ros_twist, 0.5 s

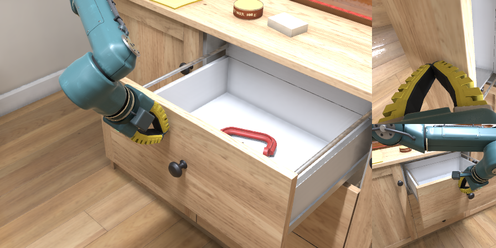R 449 -121 148, 0 64 -77, 0 77 64, 0. Camera 1040 -637 734, -57 57 -59, 71 71 0

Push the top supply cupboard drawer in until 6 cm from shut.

twist: {linear: {x: 0.000, y: 0.124, z: 0.002}, angular: {x: 0.00, y: 0.00, z: 0.00}}
gripper: {position: 0.000}
